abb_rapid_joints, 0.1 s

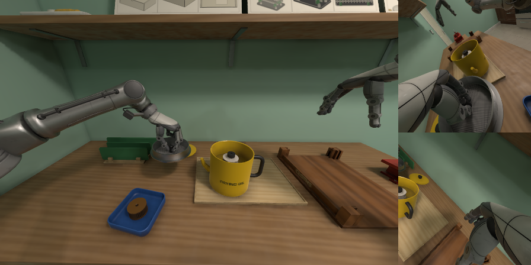R joints 0 96 54 112 101 -104 28, 409 -537 292, 0 0 -100, 100 0 0, 104, tips 9 -10 133, 25 112 135, 7 113 135, -11 113 131. L joints 93 43 -59 92 117 -72 -26, 616 -24 137, 0 0 -100, 12 99 0, 6, tips 17 -40 133, 26 -62 135, 7 -62 134, -11 -47 60. Torso joints 557. Base. Head -14 24. Camera 144 -24 411, 89 -22 -41, -24 -97 0
T_ROB_R: MoveAbsJ [0.4,96.2,54.4,112.2,101.4,-104.3,28.1], vmax, fine, tool0;
T_ROB_R: g_MoveTo 103.7;
T_ROB_R: Set_thumb [8.8,-10.0,133.1];
T_ROB_R: Set_index [24.9,112.3,134.9];
T_ROB_R: Set_middle [6.5,112.7,135.3];
T_ROB_R: Set_ring [-11.4,113.1,131.3];
T_ROB_L: MoveAbsJ [93.4,42.7,-59.3,91.6,116.8,-72.4,-26.2], vmax, fine, tool0;
T_ROB_L: g_MoveTo 6.2;
T_ROB_L: Set_thumb [16.9,-39.8,133.1];
T_ROB_L: Set_index [26.1,-62.4,134.8];
T_ROB_L: Set_middle [6.5,-62.0,134.4];
T_ROB_L: Set_ring [-10.8,-46.8,60.3];
Set_torso [557.5];
Set_base [0.0,0.0,0.0];
Set_head [-14.0,24.0];

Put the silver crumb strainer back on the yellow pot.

T_ROB_L: MoveAbsJ [98.5,41.5,-60.3,93.4,115.7,-69.6,-16.0], vmax, fine, tool0;
T_ROB_L: g_MoveTo 0.0;
T_ROB_L: Set_thumb [16.4,-58.8,126.1];
T_ROB_L: Set_index [23.6,-51.8,131.3];
T_ROB_L: Set_middle [6.5,-52.0,130.4];
T_ROB_L: Set_ring [-10.8,-46.1,60.6];
Set_head [-14.1,24.1];
